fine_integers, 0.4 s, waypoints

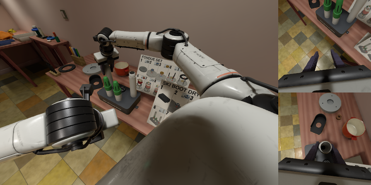R 697 -270 189, 42 -2 -91, -3 -100 0, 50. L 359 -63 172, 39 -15 -91, -35 -94 0, 54. Base. Head -42 45. Camera 130 -54 546, 52 -47 -71, -67 -74 0
69710,-26978,18858,30574,-416,6745,4985,35893,-6304,17175,29485,-5281,6499,5386,0,0,0,-7342,7855

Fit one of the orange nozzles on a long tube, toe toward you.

69715,-27031,19334,30572,-426,6728,6131,35900,-6319,17178,29485,-5285,6499,5386,-1,-5,-2,-7329,7854
